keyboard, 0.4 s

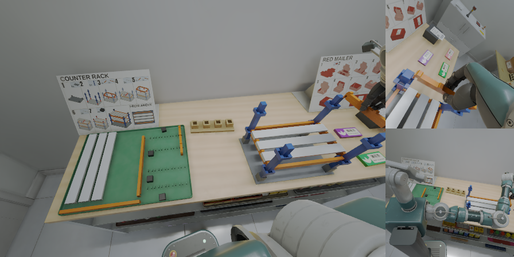R 610 373 383, -4 100 -5, 100 4 8, 7, tips 14 35 124, 23 56 125, 7 57 125, -10 43 56, -22 41 51. Base. Head -19 52. Camera 1535, 0 79 62, 100 0 0

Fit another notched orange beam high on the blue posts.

> f13 w3 x7
